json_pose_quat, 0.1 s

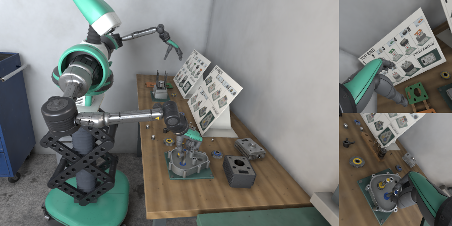R 456 -452 78, -1 2 -100, 86 51 0, 4, tips 15 32 124, 16 57 126, 6 45 62, -10 43 56, -22 42 51. L 502 486 225, 0 -1 -100, -99 -16 0, 96, tips 15 12 123, 21 -106 124, 4 -106 125, -13 -107 122, -28 -104 102. Base. Camera 280 -1146 574, 13 89 -43, 99 -10 10
{"right": {"position": [0.456, -0.452, 0.078], "rotation": [0.008, -0.494, -0.870, -0.005], "gripper": 0.004, "thumb": [0.015, 0.032, 0.124], "index": [0.016, 0.057, 0.126], "middle": [0.006, 0.045, 0.062], "ring": [-0.010, 0.043, 0.056], "little": [-0.022, 0.042, 0.051]}, "left": {"position": [0.502, 0.486, 0.225], "rotation": [0.003, 0.760, -0.650, 0.001], "gripper": 0.096, "thumb": [0.015, 0.012, 0.123], "index": [0.021, -0.106, 0.124], "middle": [0.004, -0.106, 0.125], "ring": [-0.013, -0.107, 0.122], "little": [-0.028, -0.104, 0.102]}, "base": [0.000, 0.000, 0.000]}

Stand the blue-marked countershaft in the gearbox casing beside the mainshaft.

{"right": {"position": [0.456, -0.452, 0.077], "gripper": 0.005, "thumb": [0.015, 0.031, 0.124], "index": [0.016, 0.059, 0.126], "little": [-0.022, 0.042, 0.050]}}
